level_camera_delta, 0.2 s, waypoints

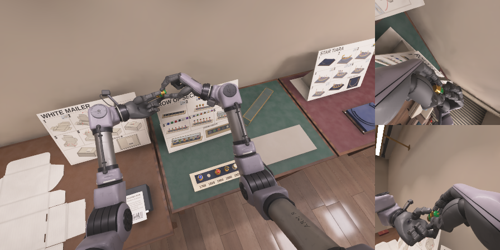R -83 495 426, -90 40 -17, -41 -65 64, 12, tips 15 33 124, 22 61 125, 5 60 124, -12 43 55, -28 40 51. L -105 503 424, 88 -39 26, -21 -82 -53, 17, tips 14 -30 124, 22 -61 126, 5 -62 125, -12 -41 59, -27 -39 54. Base. Head -17 60. Camera 877, 0 87 50, 100 0 0

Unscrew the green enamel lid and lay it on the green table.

R499500500500500500488t501514496i500492497m500496498r500500500l500499501 L501500500500500500485t501495499i500503499m500504499r500499500l500500500 B500500500
